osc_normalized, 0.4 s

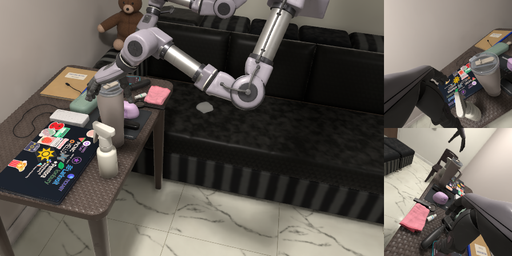R 590 -176 934, 0 0 -100, 21 98 0, 60, tips 15 11 125, 24 85 125, 5 85 125, -14 86 122, -36 86 109. L 512 424 1039, 0 0 -100, -100 0 0, 96, tips 15 12 123, 26 -105 124, 5 -106 125, -16 -106 122, -40 -102 103. Base. Camera 89 1312 1665, 15 -78 -61, -97 -22 6

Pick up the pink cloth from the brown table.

[0.000, 0.000, 0.000, 0.000, 0.000, 0.000, -0.29, 0.000, 0.000, 0.000, 0.000, 0.000, 0.000, 0.000, 0.000, 0.000, 0.000, 0.000, 0.000, 0.000, 0.000, 0.000, 0.000, 0.000, 0.000, 0.000, 0.000, 0.000, -1.00, 0.000, 0.000, 0.000, 0.000, 0.000, 0.000, 0.000, 0.000, 0.000, 0.000, 0.000, 0.000, 0.000, 0.000, 0.000, -0.060, -0.027, 0.032]
